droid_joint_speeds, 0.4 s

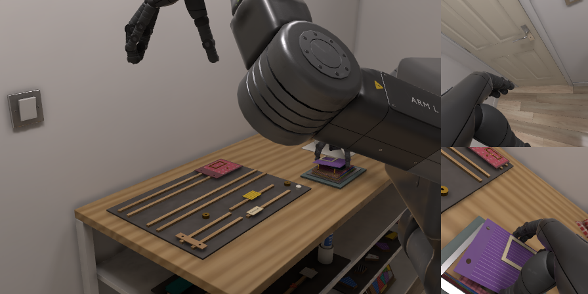R joints -46 35 72 78 84 -65 -37, 77 -713 50, 9 12 -99, 89 -46 2, 92, tips 15 -6 124, 24 101 125, 7 101 126, -10 42 58, -22 40 53. L joints 111 22 -61 88 74 -112 59, 465 82 531, 0 0 -100, -100 0 0, 96, tips 15 12 123, 21 -106 124, 4 -106 125, -13 -107 122, -28 -104 102. Torso joints 362. Base. Camera 331 787 646, 8 -93 -35, -100 -9 0

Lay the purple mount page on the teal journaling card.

[-0.11, -0.22, 0.00, 0.48, -0.43, 0.26, 0.48, 0.20, 0.000, 0.000, 0.000, 0.000, 0.000, 0.000, 0.000, 0.000, 0.000, 0.000, 0.000, 0.000, 0.000, 0.000, 0.000, 0.00, 0.00, 0.00, 0.00, 0.00, 0.00, 0.00, 0.00, 0.000, 0.000, 0.000, 0.000, 0.000, 0.000, 0.000, 0.000, 0.000, 0.000, 0.000, 0.000, 0.000, 0.000, 0.000, 0.000, 0.000, 0.000, 0.000]
